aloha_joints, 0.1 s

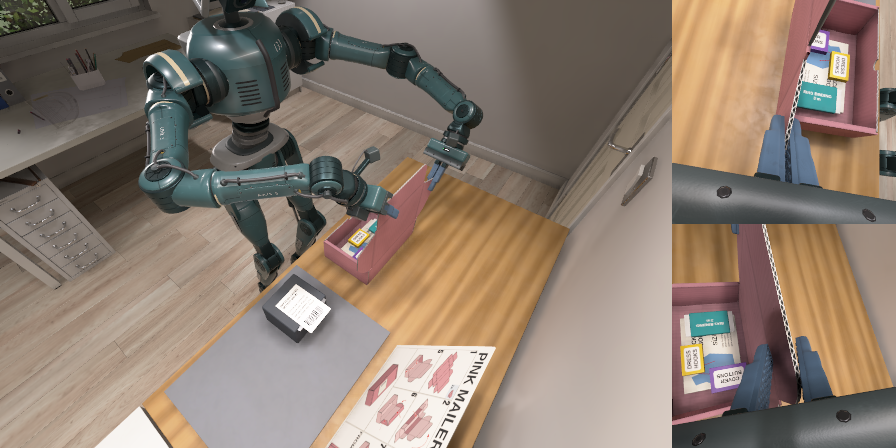R joints 82 36 -79 81 98 -54 -58, 606 -71 1086, 32 61 -72, 91 0 41, 23. L joints 81 34 -87 57 121 -71 -75, 598 158 1003, 0 -61 -79, -100 0 -1, 2. Torso joints 468. Base. Camera 853 -514 1621, -44 48 -76, 74 67 -1
[1.406, 0.588, -1.511, 0.990, 2.111, -1.242, -1.314, 0.02, 1.440, 0.622, -1.385, 1.413, 1.711, -0.936, -1.019, 0.21, 0.468, 0.000, 0.000, 0.000]

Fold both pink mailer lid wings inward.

[1.406, 0.588, -1.511, 0.991, 2.111, -1.242, -1.316, 0.00, 1.440, 0.623, -1.385, 1.413, 1.711, -0.937, -1.019, 0.18, 0.468, 0.000, 0.000, 0.000]
